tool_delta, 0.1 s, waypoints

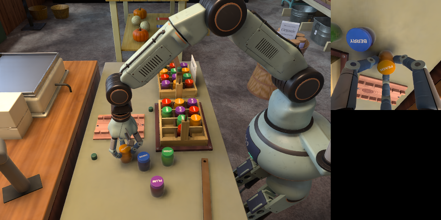R -133 664 607, -1 100 -1, -99 -1 12, 38, tips 0 -26 147, 24 14 147, -23 14 148. Base. Camera 715, 1 63 78, 100 -1 0

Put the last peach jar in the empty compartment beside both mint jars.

R500500500500500499482t500521491i476486487m525485485 B500501500
